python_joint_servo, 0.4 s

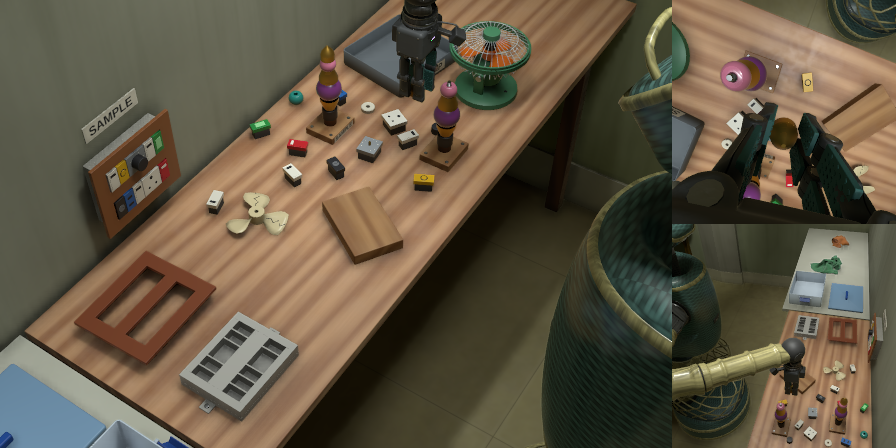R joints 132 56 50 110 110 80 -140, 682 -330 221, 0 0 -100, -8 100 0, 26. Torso joints 530. Camera -86 901 1396, 42 -53 -73, -80 -60 -3
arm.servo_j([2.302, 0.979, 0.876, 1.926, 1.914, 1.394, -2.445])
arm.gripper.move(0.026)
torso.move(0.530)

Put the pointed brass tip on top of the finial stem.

arm.servo_j([2.335, 1.056, 0.879, 1.912, 1.898, 1.462, -2.703])
arm.gripper.move(0.017)
